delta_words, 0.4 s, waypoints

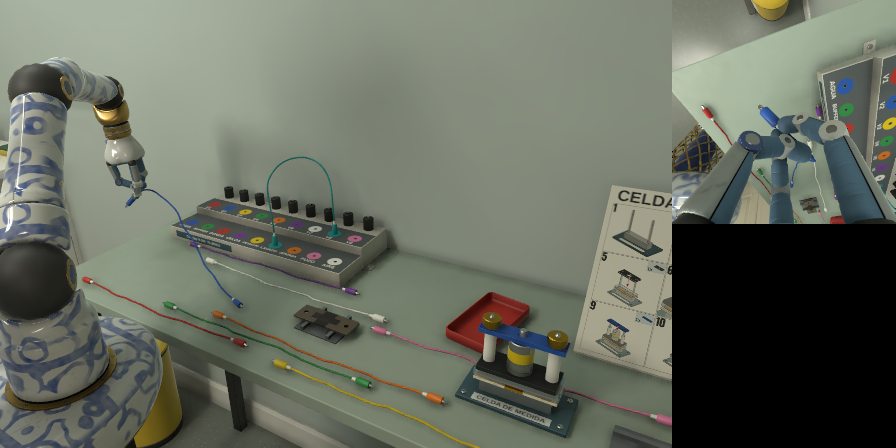R -511 469 1258, 8 100 2, 98 -8 16, 9, tips 0 21 119, 7 -3 140, -8 -2 140. Base. Camera 626, -2 41 91, 100 5 0

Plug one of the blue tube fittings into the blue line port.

R right 44 away 43 tipaway 7 ccw 18 tipright 20 open 2t500500500i484499490m517499490 B500500500
